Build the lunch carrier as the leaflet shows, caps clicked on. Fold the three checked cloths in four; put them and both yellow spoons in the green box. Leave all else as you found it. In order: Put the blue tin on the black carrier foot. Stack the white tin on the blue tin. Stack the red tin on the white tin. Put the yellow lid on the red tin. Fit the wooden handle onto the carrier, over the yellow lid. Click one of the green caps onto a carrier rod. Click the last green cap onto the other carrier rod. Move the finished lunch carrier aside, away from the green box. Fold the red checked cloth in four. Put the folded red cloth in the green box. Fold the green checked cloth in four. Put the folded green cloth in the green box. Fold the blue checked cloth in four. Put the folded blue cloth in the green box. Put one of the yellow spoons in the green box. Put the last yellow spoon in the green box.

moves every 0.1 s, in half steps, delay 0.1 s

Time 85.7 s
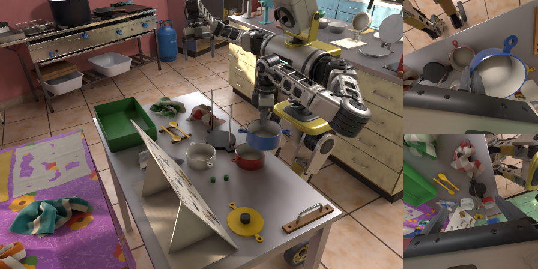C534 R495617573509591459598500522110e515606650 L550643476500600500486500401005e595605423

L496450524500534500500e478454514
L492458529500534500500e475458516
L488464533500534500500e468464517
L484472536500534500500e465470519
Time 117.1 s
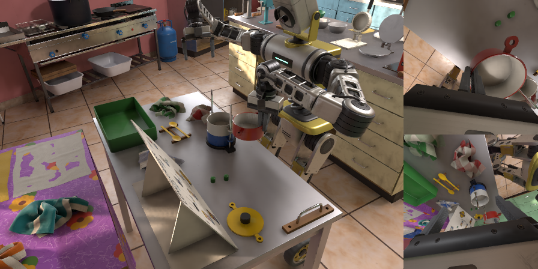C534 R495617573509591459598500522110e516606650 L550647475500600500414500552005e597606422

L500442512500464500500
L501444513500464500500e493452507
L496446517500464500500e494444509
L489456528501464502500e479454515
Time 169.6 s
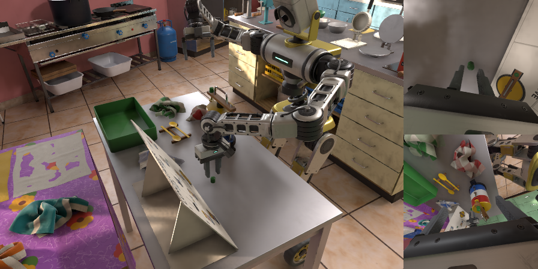C534 R495617573509591459598500522110e516606650 L505683456500600500411500455031e573617434

L502524499500500500497
L502528499
L502526499
L502520499
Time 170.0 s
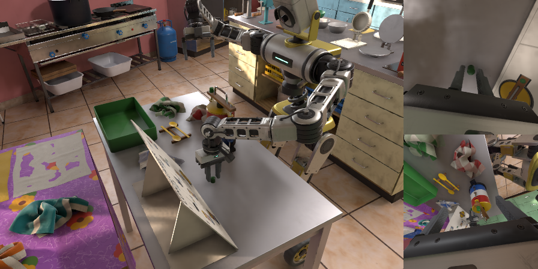C534 R495617573509591459598500522110e516606650 L505688455500600500411500455028e573620435

L502512499
L500506500
hold
L500500500
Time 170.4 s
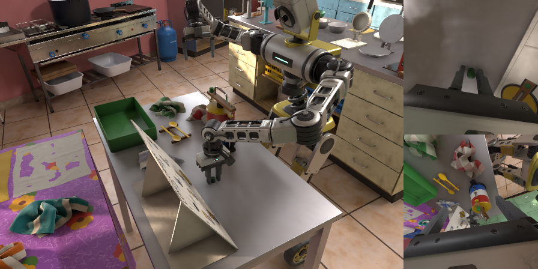C534 R495617573509591459598500522110e516606650 L505691455500600500411500455028e573621435

hold
L500500500500500500472
hold
hold
hold
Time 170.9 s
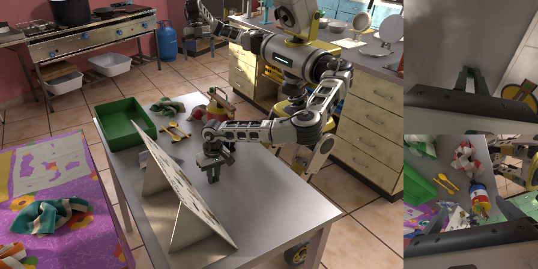C534 R495617573509591459598500522110e516606650 L505691455500600500411500455017e573621435

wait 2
L500490500e501488497
L503478501
L503460501
L504446502
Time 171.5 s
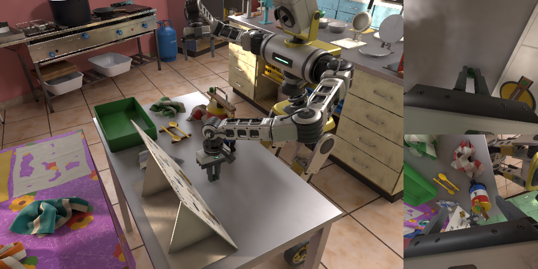C534 R495617573509591459598500522110e516606650 L506687455500600500411500455017e573619434

L505436504
L508432509
L511428521
L515426531e504462495
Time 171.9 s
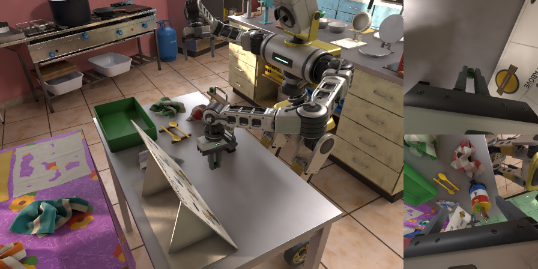C534 R495617573509591459598500522110e516606650 L507673457500600500411500455017e575614433

L518424541e501462497
L520422547e498464501
L519422549e498462504
Re499504498 L519422549
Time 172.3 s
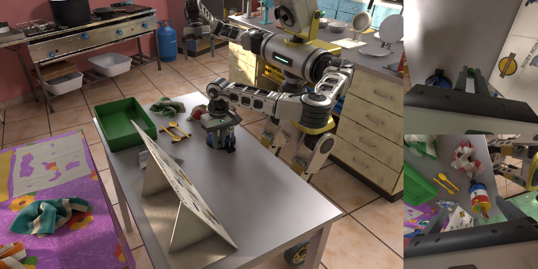C534 R495616573509591459598500522110e516605650 L511656466500600500411500455017e575606432

L521422548502500499500
L519420549
L520430551
L518436552
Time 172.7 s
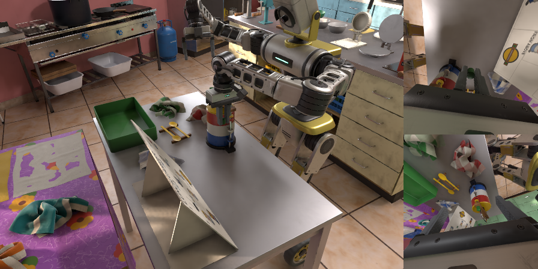C534 R495617573509591459598500522110e516606650 L516639477500600500411500455017e573597434

L518454555
L518470559
L518480562
L518488562
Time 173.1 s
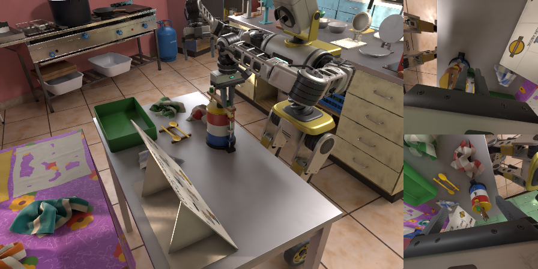C534 R495617573509591459598500522110e516606650 L520630489500600500411500455017e570591438

L516498556
L512506546
L508518532
L505528520
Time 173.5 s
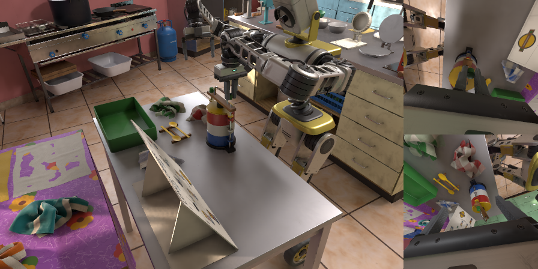C534 R495617573509591459598500522110e516606650 L523630501500600500411500455017e565590443

L504526510
L503518505
hold
hold
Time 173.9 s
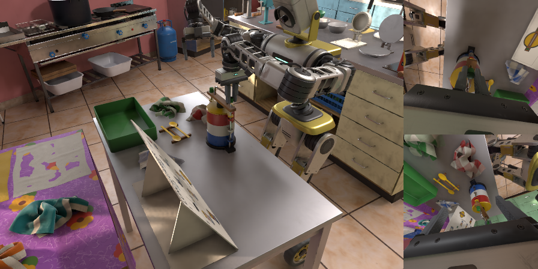C534 R495617573509591459598500522110e516606650 L524635503500600500411500455017e564592443

hold
L500502500
L499502498
L501504497
L501506497
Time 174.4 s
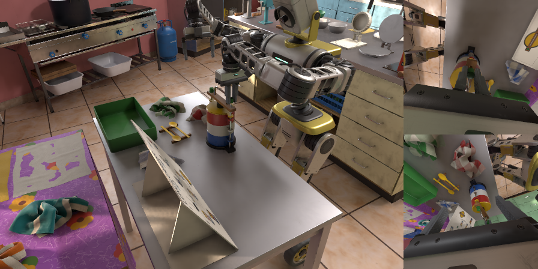C534 R495617573509591459598500522110e516606650 L524635503500600500411500455017e564592443

L501506497
L501506497
L500506500
L500508500
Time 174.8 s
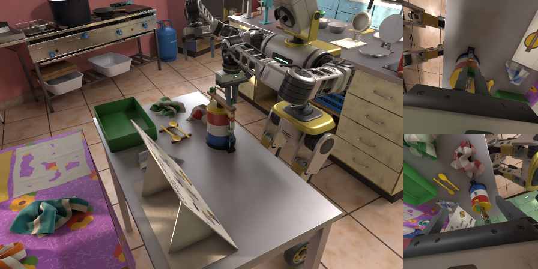C534 R495617573509591459598500522110e516606650 L524636502500600500411500455017e564593443

L500508500
L500506500
L500506500
L500506500
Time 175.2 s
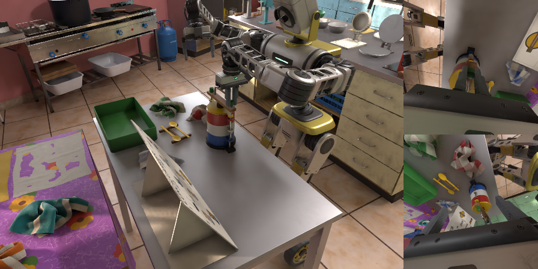C534 R495617573509591459598500522110e516606650 L524638502500600500411500455017e564594443

L500508500
L500508500
L500506500
L500504500
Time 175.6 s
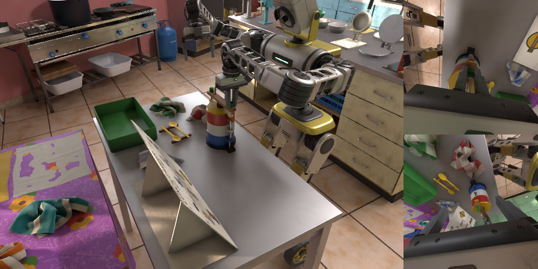C534 R495617573509591459598500522110e516606650 L524639502500600500411500455017e564595442

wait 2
L502506499
L502512499
L500516500
L502518499
L502520499
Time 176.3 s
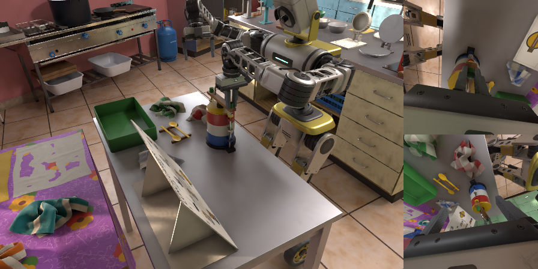C534 R495616573509591459598501522110e516606650 L524640502499600500411500455017e564595442

hold
L502522499
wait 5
L502518499
L502514499
L502508499
L502504499
L502500499
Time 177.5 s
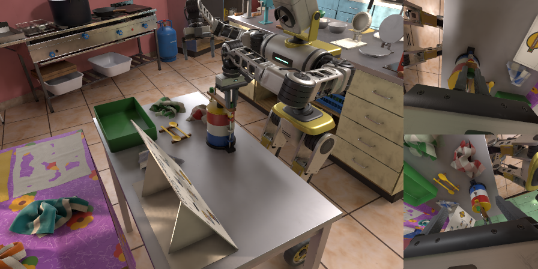C534 R495617573509591459598500522110e516606650 L524640502500600500411500455017e564595442

L502496499
hold
hold
hold
L500500500
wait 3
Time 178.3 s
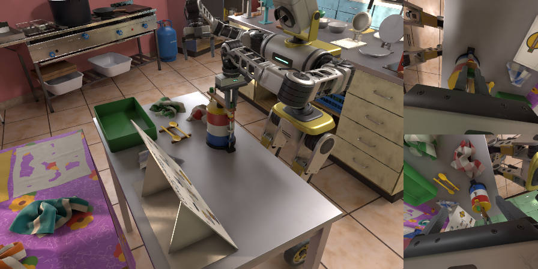C534 R495616573509591459598500522110e516606650 L524640502500600500411500455017e563595443

L502500499500500500515
hold
hold
hold
hold
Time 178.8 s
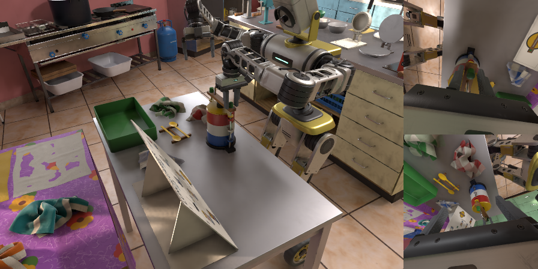C534 R495617573509591459598500522110e516606650 L524640502500600500411500455032e564595442

hold
L498496504
L496492509
L490490518
L484490527
L479494539
